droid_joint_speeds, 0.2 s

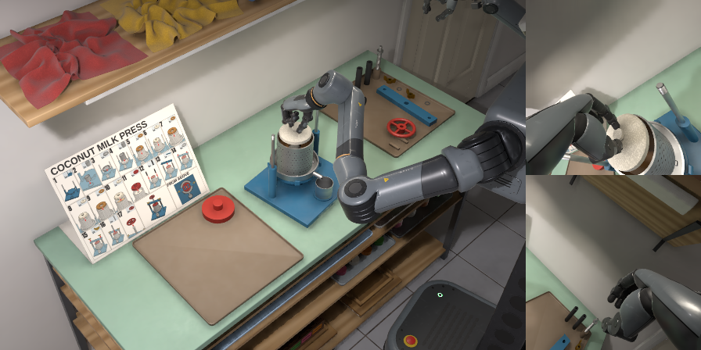R joints -12 61 33 137 57 -73 26, 490 -404 1162, 34 1 -94, 94 0 34, 27, tips 17 25 123, 25 68 124, 6 68 125, -13 40 66. L joints 48 52 -49 111 33 -83 61, 629 161 1011, 3 10 -99, -100 -4 -4, 6, tips 16 -32 123, 25 -64 124, 6 -45 63, -14 -43 56. Torso joints 684. Base. Camera -144 1377 2236, 42 -57 -70, -81 -59 0

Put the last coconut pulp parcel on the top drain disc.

[-0.01, -0.01, 0.00, 0.00, 0.00, 0.00, -0.01, 0.72, 0.000, 0.000, 0.000, 0.000, 0.000, 0.000, 0.000, 0.000, 0.000, 0.000, 0.000, 0.000, -0.06, 0.02, -0.16, -0.01, -0.15, 0.15, 0.11, 1.00, 0.000, 0.000, 0.000, 0.000, 0.000, 0.000, 0.000, 0.000, 0.000, 0.000, 0.000, 0.000, 0.001, 0.000, 0.000, 0.00]
